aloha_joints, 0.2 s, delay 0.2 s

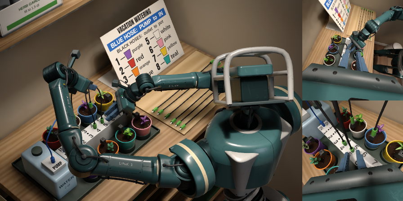R joints 76 1 -77 70 -110 52 2, 550 189 123, 30 65 -70, 91 -42 1, 22. L joints 108 57 -82 74 -51 88 -49, 524 268 346, 16 -67 -73, -97 -24 0, 22. Torso joints 374. Base. Camera -611 866 1488, 57 -44 -69, -60 -80 1
[1.884, 0.990, -1.426, 1.298, -0.892, 1.539, -0.858, 0.20, 1.320, 0.011, -1.336, 1.227, -1.920, 0.901, 0.031, 0.20, 0.374, 0.000, 0.000, 0.000]

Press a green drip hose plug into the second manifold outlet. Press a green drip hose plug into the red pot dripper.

[1.967, 0.997, -1.519, 1.516, -0.977, 1.517, -0.683, 0.20, 1.426, 0.150, -1.296, 1.335, -1.746, 1.146, -0.070, 0.20, 0.373, 0.000, 0.000, 0.000]
